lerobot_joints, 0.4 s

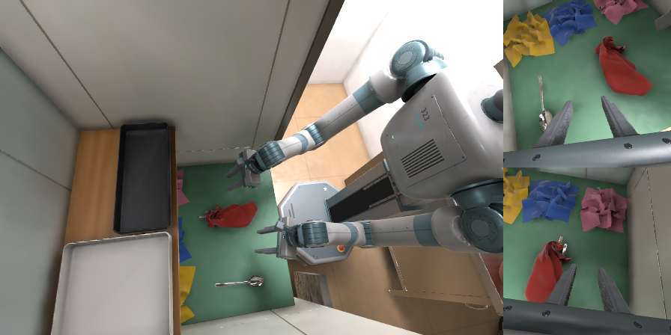R joints 22 1 -28 108 -3 -101 27, 634 -74 931, 50 0 -86, 0 -100 0, 44. L joints 4 -7 -5 126 -4 -100 -13, 540 162 908, 50 -8 -86, -24 -97 -5, 59. Torso joints 847. Base. Camera 696 257 1850, -16 -38 -91, -98 13 12
{"right_j1.pos": 22.2, "right_j2.pos": 0.7, "right_j3.pos": -27.8, "right_j4.pos": 108.5, "right_j5.pos": -3.1, "right_j6.pos": -100.8, "right_j7.pos": 27.0, "right_grip.pos": 34, "left_j1.pos": 3.8, "left_j2.pos": -6.5, "left_j3.pos": -4.9, "left_j4.pos": 126.1, "left_j5.pos": -3.5, "left_j6.pos": -100.1, "left_j7.pos": -12.9, "left_grip.pos": 46, "t1.pos": 847.3, "forward.pos": 0.0, "left.pos": 0.0, "turn_left.pos": 0.0}

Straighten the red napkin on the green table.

{"right_j1.pos": 22.2, "right_j2.pos": 0.7, "right_j3.pos": -27.8, "right_j4.pos": 108.4, "right_j5.pos": -3.1, "right_j6.pos": -100.7, "right_j7.pos": 27.0, "right_grip.pos": 34, "left_j1.pos": 1.7, "left_j2.pos": -8.7, "left_j3.pos": -15.6, "left_j4.pos": 123.3, "left_j5.pos": -12.8, "left_j6.pos": -98.2, "left_j7.pos": 3.6, "left_grip.pos": 51, "t1.pos": 848.1, "forward.pos": 0.0, "left.pos": 0.0, "turn_left.pos": 0.0}
